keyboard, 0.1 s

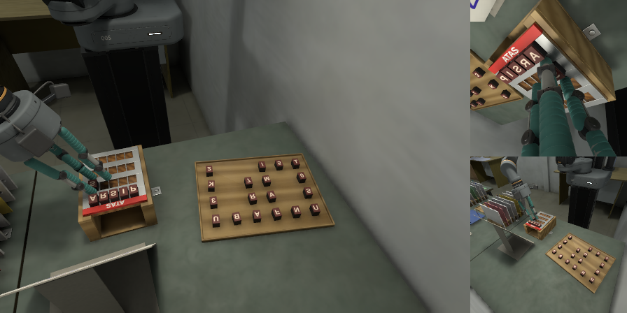R -259 457 370, 37 92 13, -87 39 -29, 30. Camera 562, 4 71 70, 100 -5 0

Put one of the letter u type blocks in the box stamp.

> d1 r7
